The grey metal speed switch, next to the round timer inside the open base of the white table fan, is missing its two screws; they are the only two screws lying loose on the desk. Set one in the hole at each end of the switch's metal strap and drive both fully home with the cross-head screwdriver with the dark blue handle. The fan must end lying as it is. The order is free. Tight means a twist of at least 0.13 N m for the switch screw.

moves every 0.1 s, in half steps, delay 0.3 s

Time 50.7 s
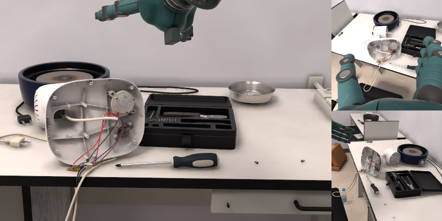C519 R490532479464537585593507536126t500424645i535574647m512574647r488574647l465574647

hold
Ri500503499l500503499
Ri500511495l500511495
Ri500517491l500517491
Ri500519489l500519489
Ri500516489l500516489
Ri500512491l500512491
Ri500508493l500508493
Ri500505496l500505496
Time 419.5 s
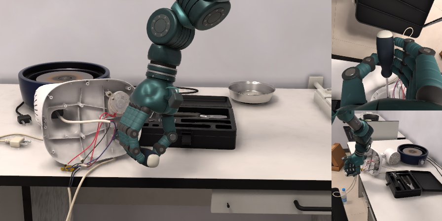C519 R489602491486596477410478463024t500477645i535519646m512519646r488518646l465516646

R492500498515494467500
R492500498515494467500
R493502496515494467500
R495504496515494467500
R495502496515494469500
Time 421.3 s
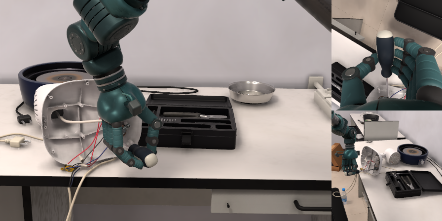C519 R487602491535594501416532457024t500477645i535519646m512519646r488518646l465516646

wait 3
R499500502
hold
hold
R499498504499500504500
R501498504495502509500
R501498504494502515500
R501498504493504517500
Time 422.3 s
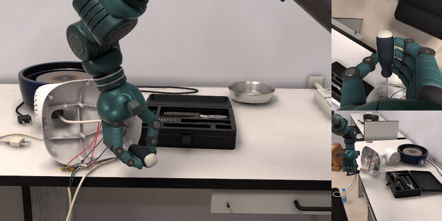C519 R487602491535594500415531457024t500477645i535519646m512519646r488518646l465516646

R501498504493504519500
R503500505493504519500
R503498505490504522500t500527489l500488495
R503498505489504524500
R503498505489504526500
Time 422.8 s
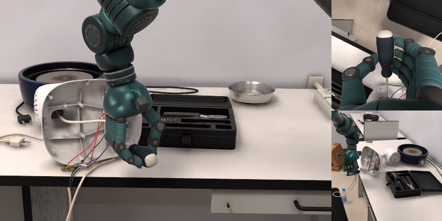C519 R488602491522597494411517458024t500477645i535519646m512519646r488518646l465516646

R503498505489504526500
R505500505489504526500
R503498505489504526500
R503498505487504525500
R503498505487506525500
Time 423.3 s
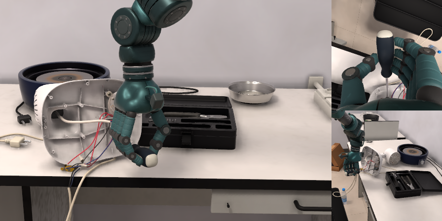C519 R488602491501599485409494460024t500477645i535519646m512519646r488518646l465516646

R505500505489504526500
R503500505489504524500
R503500503489504526500
R503500503489506526500
R505500505489504526500
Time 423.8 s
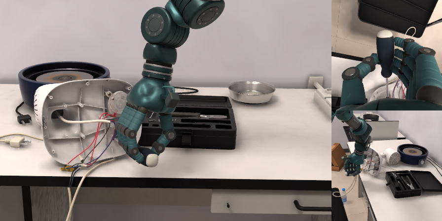C519 R489602492480595475411472465024t500477645i535519646m512519646r488518646l465515646

R505502505489504526500
R503502503489504526500
R503502503489504524500
R503502503487504523500
R503502503487504525500
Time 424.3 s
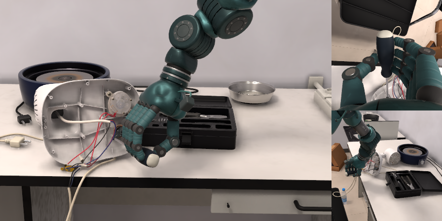C519 R490602492457584467419448472024t500477645i535519646m512519646r488518646l465515646

R503502505489504526500
R503502503489504526500
R503502503489506526500
R503504503489506526500
R503502503489504524500
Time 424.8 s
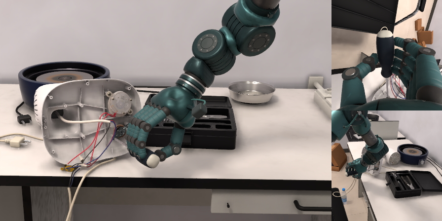C519 R490602492442571461430432480024t500476645i535519646m512519646r488518646l465515646

R503504503489504524500
R503504503489504526500
R501504502489504526500
R501504502487504523500
R501504502487504523500
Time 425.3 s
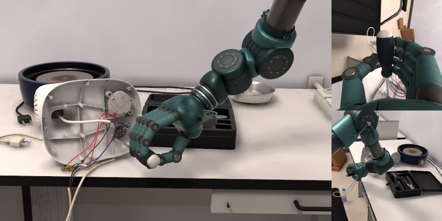C519 R491603492425551458447415490024t500477645i535519646m512519646r488518646l465515646

R503504503489504526500
R501504502489504526500
R501504502489504526500
R501504502489504524500
R501502502491504516500
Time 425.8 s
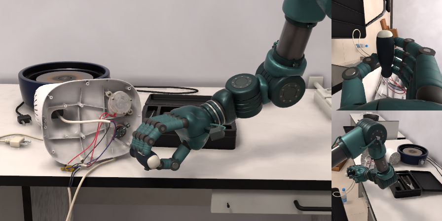C519 R491603492416533456464407500024t500477645i535519646m512519646r488518646l465516646

R499500502496502507500
hold
hold
R500500500
R501500496
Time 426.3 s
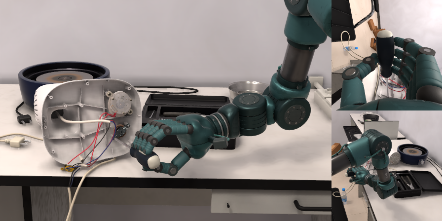C519 R491604492412521456474403505024t500477645i535519646m512519646r488518646l465515646

hold
R501498496501500498500
R501496498506498487500
R498494499511496476500
R498492499515494469500l500489496
R496494499515494467500
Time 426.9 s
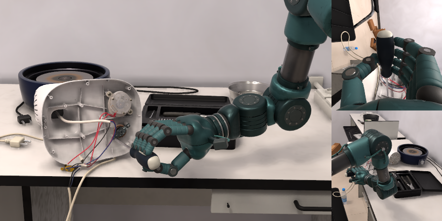C519 R491604492413522457473404505024t500476645i535519646m512519646r488518646l465515646

R496494499515494467500
R496494499515494467500
R496494499515494467500
R496494499515494467500
R496494499515496467500
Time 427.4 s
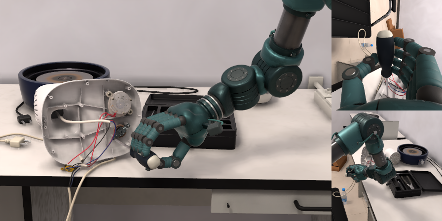C519 R491603492427553457446417490024t500476645i535519646m512519646r488518646l465515646

R496494499515496467500
R494494498517494467500
R494496498517494467500
R494496498515494467500
R494496498515494467500
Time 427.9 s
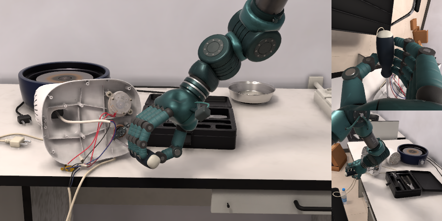C519 R490602491445575462427436478024t500476645i535519646m512519646r488518646l465515646

R494496498515496469500
R495498496515496469500
R494498498515494467500
R492498498515494467500
R492498498517494467500
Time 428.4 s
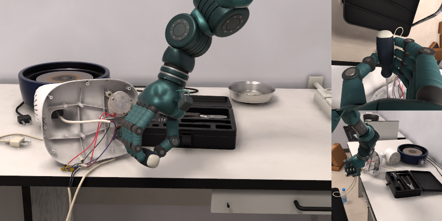C519 R490602491471591472413462468024t500476645i535519646m512519646r488518646l465515646

R493500496517494467500
R493500496515494467500
R495500496515494467500
R495500496515494467500
R493502496515494467500
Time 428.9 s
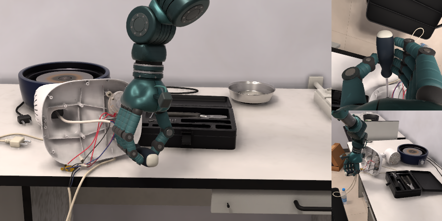C519 R489601491500599484409494460024t500476645i535519646m512519646r488518646l465515646

R493504496515494467500
R495504496515494469500
R497504497510496480500
R498502499505498491500
hold
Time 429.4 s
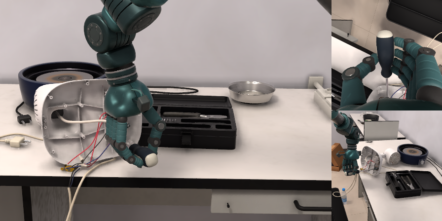C519 R488601490529596497413525457024t500476645i535519646m512519646r488518646l465515646

hold
hold
hold
hold
hold
R499500502
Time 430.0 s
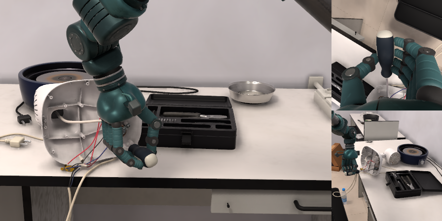C519 R487602490535594501416532457024t500476645i535519646m512519646r488518646l465515646

hold
R499500504
R499500502
hold
R500500500
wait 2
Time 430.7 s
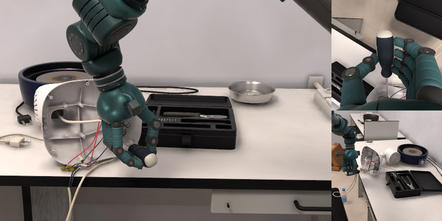C519 R487602491535594501416532457024t500476645i535519646m512519646r488518646l465516646

R499500502
hold
R499500504
hold
R499498504498502506500
R501498504497502512500
R501498504494502515500
R501498504494502515500
R501498504493504517500
R501498504491504518500
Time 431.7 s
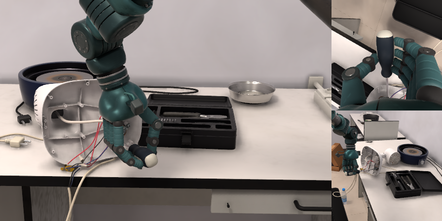C519 R488602491529596497413525457024t500476645i535519646m512519646r488518646l465516646

R503498505490504522500
R505500505489504524500
R503498505489504526500i500487495l500490496
R503498505489504526500
R503498505489504526500
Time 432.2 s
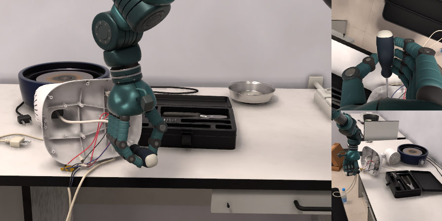C519 R488602491514599490410509458024t500476645i535519646m512519646r488518646l465516646

R503498505489504526500
R503498505487504525500
R503500505487506525500
R503500505489504526500
R503498505489504526500
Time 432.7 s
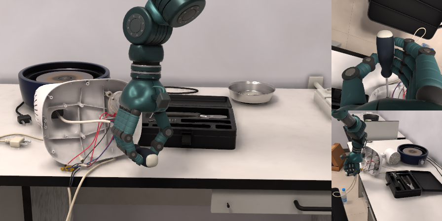C519 R489602492492598480409485461024t500476645i535519646m512519646r488518646l465516646

R503500505489504526500
R503502503489504526500
R503500503489504526500
R503500505489504526500
R503500505489504526500
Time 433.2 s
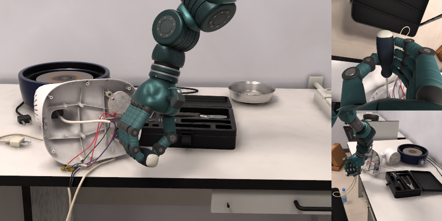C519 R489602492471592472413463467024t500476645i535519646m512519646r488518646l465516646

R503502505489504524500
R503502503489504524500
R503502503489504526500
R503502505489504526500
R503502503487504525500
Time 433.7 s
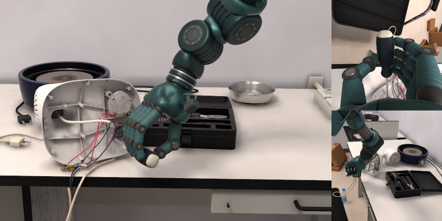C519 R490602492452581465422443475024t500476645i535519646m512519646r488518646l465516646

R503502503489504526500
R503504503489504526500
R501502502489504526500
R501502502489504526500
R503504503489504524500
